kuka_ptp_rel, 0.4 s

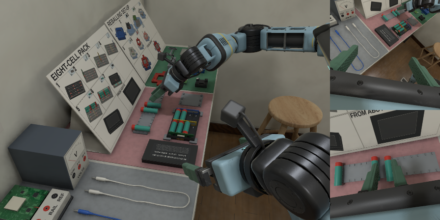R joints 109 30 -80 88 -138 69 60, 708 -143 60, 68 3 -73, 5 -100 1, 27. L joints 57 73 12 116 -67 80 -15, 460 350 272, 45 -67 -59, -79 -61 9, 110. Torso joints 320. Base. Camera 468 725 634, 18 -79 -58, -98 -21 -2

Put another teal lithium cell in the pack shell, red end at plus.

R: PTP_REL {A1 0.65, A2 -1.03, A3 -1.23, A4 -2.32, A5 0.10, A6 0.41, A7 1.98}
L: PTP_REL {A1 0.13, A2 0.05, A3 -0.10, A4 -0.03, A5 0.04, A6 -0.01, A7 0.01}
